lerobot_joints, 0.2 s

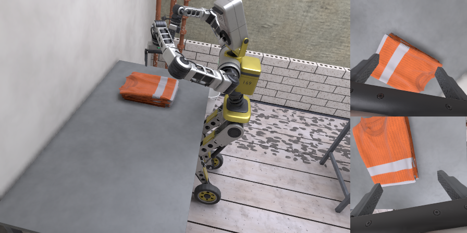R joints 125 53 -103 100 -64 86 49, 445 -205 1102, 14 24 -96, 0 -97 -24, 108. L joints 115 32 -88 89 111 -105 -10, 444 131 1114, 0 0 -100, 94 34 0, 110. Torso joints 378. Base. Camera 165 1356 1778, 9 -77 -63, -98 -20 10
{"right_j1.pos": 124.6, "right_j2.pos": 53.1, "right_j3.pos": -102.6, "right_j4.pos": 100.4, "right_j5.pos": -63.6, "right_j6.pos": 85.8, "right_j7.pos": 48.7, "right_grip.pos": 98, "left_j1.pos": 114.7, "left_j2.pos": 31.6, "left_j3.pos": -88.4, "left_j4.pos": 88.5, "left_j5.pos": 111.1, "left_j6.pos": -104.8, "left_j7.pos": -10.2, "left_grip.pos": 100, "t1.pos": 377.7, "forward.pos": 0.0, "left.pos": 0.0, "turn_left.pos": 0.0}

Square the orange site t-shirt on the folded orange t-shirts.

{"done": true}
